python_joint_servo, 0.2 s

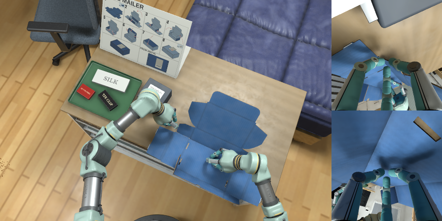R joints 61 22 -59 78 -121 92 15, 557 -14 762, -5 59 -80, -100 -4 3, 11, tips 0 -14 146, 11 7 146, -12 6 147. L joints 66 33 -50 69 114 -107 -115, 625 205 799, 11 -41 -90, 99 8 8, 12, tips 0 14 147, 12 -7 147, -12 -7 147. Torso joints 247. Base. Camera 260 64 2052, 30 15 -94, 43 -90 0
right.servo_j([1.060, 0.389, -1.024, 1.356, -2.105, 1.602, 0.268])
right.gripper.move(0.011)
right.move_thumb(0.000, -0.014, 0.146)
right.move_index(0.011, 0.007, 0.146)
right.move_middle(-0.012, 0.006, 0.147)
left.servo_j([1.146, 0.569, -0.881, 1.204, 1.987, -1.862, -2.011])
left.gripper.move(0.012)
left.move_thumb(0.000, 0.014, 0.147)
left.move_index(0.012, -0.007, 0.147)
left.move_middle(-0.012, -0.007, 0.147)
torso.move(0.247)
base.move(0.000, 0.000, 0.000)

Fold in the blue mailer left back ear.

right.servo_j([1.047, 0.388, -1.028, 1.346, -2.108, 1.594, 0.261])
right.gripper.move(0.035)
right.move_index(0.047, 0.015, 0.153)
right.move_middle(-0.012, 0.007, 0.147)
left.servo_j([1.113, 0.529, -0.863, 1.175, 1.830, -1.738, -1.992])
left.move_thumb(0.000, 0.013, 0.147)
left.move_middle(-0.013, -0.007, 0.147)
